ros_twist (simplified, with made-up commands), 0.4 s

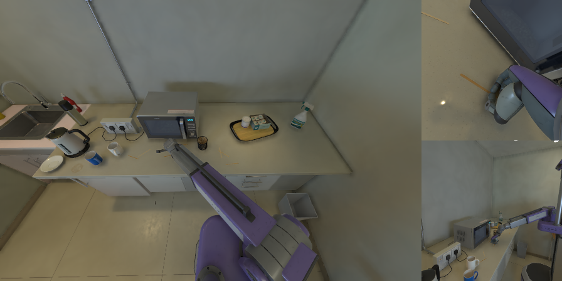R 575 485 -7, -18 -5 -98, 95 24 -19, 0, tips 17 39 103, 20 53 101, 6 35 84, -8 31 76, -18 31 68. Base. Camera 30 178 879, 62 5 -78, 8 -100 0

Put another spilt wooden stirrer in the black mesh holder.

twist: {linear: {x: 0.000, y: 0.000, z: 0.049}, angular: {x: 0.00, y: 0.00, z: 0.00}}
gripper: {position: 0.000}
thumb: {thumb_x: 0.000, thumb_y: 0.006, thumb_z: -0.001}
index: {index_x: 0.003, index_y: -0.003, index_z: -0.001}
middle: {middle_x: 0.003, middle_y: -0.003, middle_z: -0.011}
ring: {ring_x: 0.000, ring_y: -0.002, ring_z: -0.008}
little: {little_x: 0.001, little_y: 0.000, little_z: -0.008}
cmd_vel: {linear: {x: 0.000, y: 0.000}, angular: {z: 0.000}}
